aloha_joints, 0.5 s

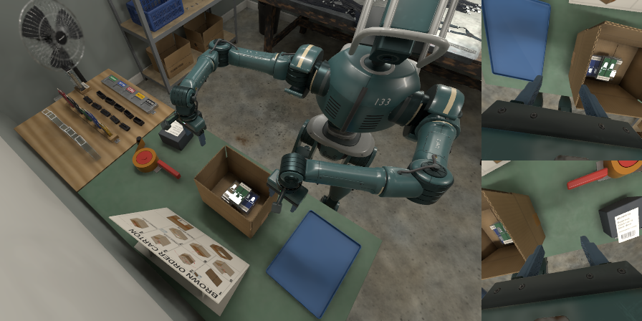R joints 98 82 -89 97 -88 99 25, 405 -472 1103, 0 0 -100, -16 -99 0, 71. L joints 102 -1 -97 72 -77 88 62, 469 -71 1104, 0 0 -100, -16 -99 0, 72. Torso joints 482. Base. Camera 778 -17 1830, -44 -29 -85, -52 86 -3
[1.783, -0.011, -1.686, 1.251, -1.338, 1.530, 1.079, 0.66, 1.704, 1.427, -1.551, 1.696, -1.534, 1.720, 0.429, 0.64, 0.482, 0.000, 0.000, 0.000]

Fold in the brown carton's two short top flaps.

[1.783, -0.009, -1.686, 1.253, -1.338, 1.530, 1.079, 0.66, 1.705, 1.427, -1.551, 1.699, -1.535, 1.720, 0.432, 0.64, 0.482, -0.001, 0.005, 0.050]
